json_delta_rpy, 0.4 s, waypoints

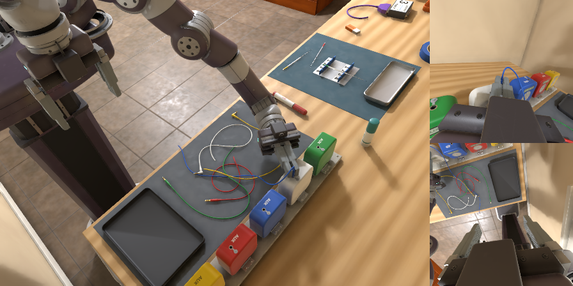R 346 50 379, 0 0 -100, 0 -100 0, 94. L 596 324 115, 84 -54 0, -54 -84 0, 5. Camera 809 -29 720, -52 37 -77, 69 72 -12

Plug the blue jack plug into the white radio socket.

{"right": {"position": {"x": -0.3, "y": 0.1, "z": 0.2}}, "left": {"position": {"x": 0.0, "y": -0.1, "z": 0.0}, "rotation": {"roll": 0.3, "pitch": -0.5, "yaw": 0.4}, "grip": 0.24}}
